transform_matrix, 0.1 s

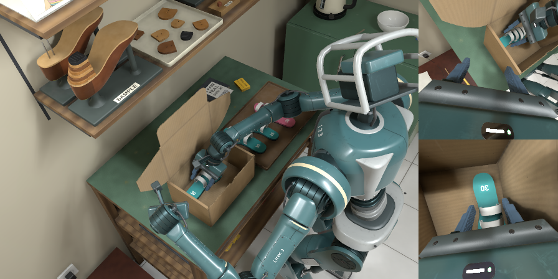R 462 247 42, 23 39 -89, 97 2 26, 60. L 400 440 189, 43 -44 -79, -71 -71 1, 78. Base. Camera -142 783 1250, 45 -45 -77, -78 -62 -9
right matrix: -0.116 0.966 0.232 0.462 0.921 0.017 0.389 0.247 0.372 0.259 -0.891 0.042; gripper: 0.060
left matrix: 0.560 -0.706 0.433 0.400 -0.554 -0.708 -0.438 0.440 0.616 0.005 -0.788 0.189; gripper: 0.078
base: 0.000 0.000 0.000

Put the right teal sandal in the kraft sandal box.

right matrix: -0.116 0.966 0.232 0.453 0.921 0.017 0.389 0.245 0.372 0.258 -0.891 0.072
left matrix: 0.560 -0.706 0.433 0.400 -0.554 -0.708 -0.438 0.440 0.616 0.006 -0.788 0.189
